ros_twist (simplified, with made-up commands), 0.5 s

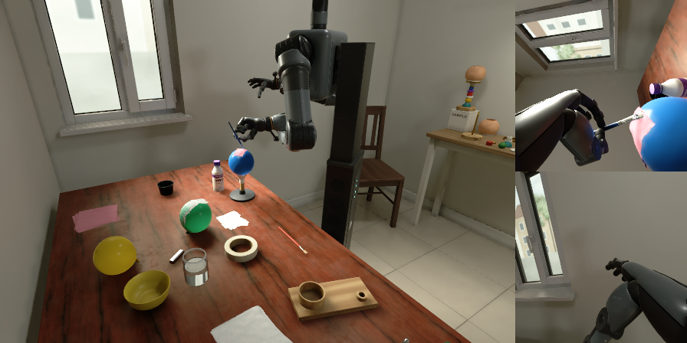R 533 -318 402, 67 48 -56, 72 -61 34, 96, tips 17 -36 107, 32 130 106, 6 131 107, -20 131 104. L 311 210 285, 28 85 -44, -92 11 -39, 0, tips 17 -37 107, 24 -52 109, 6 -45 63, -14 -43 56. Base. Camera -357 1213 648, 45 -80 -40, -87 -49 -1

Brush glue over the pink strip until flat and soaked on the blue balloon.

right_twist: {linear: {x: 0.000, y: 0.000, z: 0.000}, angular: {x: 0.00, y: 0.00, z: 0.00}}
right_gripper: {position: 0.096}
right_thumb: {thumb_x: 0.000, thumb_y: 0.000, thumb_z: 0.000}
right_index: {index_x: 0.000, index_y: 0.000, index_z: 0.000}
right_middle: {middle_x: 0.000, middle_y: 0.000, middle_z: 0.000}
right_ring: {ring_x: 0.000, ring_y: 0.000, ring_z: 0.000}
left_twist: {linear: {x: 0.012, y: -0.042, z: 0.014}, angular: {x: 0.17, y: 0.03, z: 0.01}}
left_gripper: {position: 0.000}
left_thumb: {thumb_x: 0.000, thumb_y: 0.000, thumb_z: 0.000}
left_index: {index_x: 0.000, index_y: 0.000, index_z: 0.000}
left_middle: {middle_x: 0.000, middle_y: 0.000, middle_z: 0.000}
left_ring: {ring_x: 0.000, ring_y: 0.000, ring_z: 0.000}
cmd_vel: {linear: {x: 0.000, y: 0.000}, angular: {z: 0.000}}
